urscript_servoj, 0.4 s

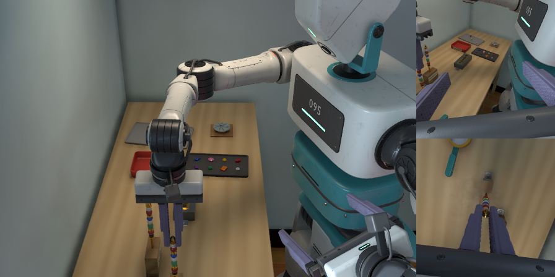R joints 93 -5 -83 60 -90 97 -5, 498 68 1029, 0 0 -100, 94 -33 0, 12. L joints 5 53 35 116 -40 104 -27, 279 258 1180, -6 -95 -32, -96 -4 29, 128. Torso joints 403. Base. Camera 677 799 1780, -28 -79 -55, -94 34 -1
servoj([1.6318, -0.0850, -1.4488, 1.0548, -1.5758, 1.7007, -0.0924]) # right
rq_move(230) # right
servoj([0.0849, 0.9164, 0.6065, 2.0188, -0.7063, 1.8155, -0.4723]) # left
rq_move(0) # left
set_torso([0.403])
set_base([0.000, 0.000, 0.0000])

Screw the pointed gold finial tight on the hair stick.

servoj([1.6347, -0.0849, -1.4536, 1.0570, -1.5719, 1.6976, 0.7980]) # right
rq_move(254) # right
set_base([0.000, 0.000, -0.0002])
